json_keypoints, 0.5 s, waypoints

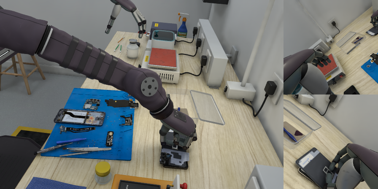R 868 -162 6, 2 0 -100, 99 10 2, 1, tips 17 29 121, 17 53 123, 7 36 72, -9 34 63, -23 34 56. L 637 229 212, 0 0 -100, -100 0 0, 114, tips 15 24 137, 21 -109 141, 4 -109 140, -13 -110 136, -28 -111 118. Camera 788 -690 513, -5 84 -53, 99 11 7
{"right": {"points": [864.8, -162.6, 126.4, 857.3, -163.2, 6.1, 877.8, -161.2, 6.6], "thumb": [16.7, 28.9, 121.4], "index": [16.7, 53.3, 122.9], "middle": [6.6, 35.8, 71.6], "ring": [-8.8, 34.1, 62.9], "little": [-22.7, 33.8, 56.3]}, "left": {"points": [637.7, 228.6, 332.2, 570.3, 228.6, 212.4, 704.5, 228.5, 212.1], "thumb": [15.1, 24.4, 137.4], "index": [21.0, -109.3, 140.6], "middle": [4.0, -109.3, 140.5], "ring": [-12.5, -110.0, 135.9], "little": [-28.0, -111.1, 118.1]}}

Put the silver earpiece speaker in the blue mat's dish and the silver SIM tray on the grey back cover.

{"right": {"points": [864.7, -162.5, 130.1, 854.5, -163.5, 9.8, 880.5, -160.8, 10.4], "thumb": [15.9, 23.9, 122.5], "index": [16.1, 58.0, 123.4], "middle": [6.6, 35.7, 71.8], "ring": [-8.8, 33.3, 63.3], "little": [-22.7, 33.8, 56.2]}, "left": {"points": [637.6, 228.3, 332.2, 570.3, 228.5, 212.3, 704.5, 228.2, 212.1]}}
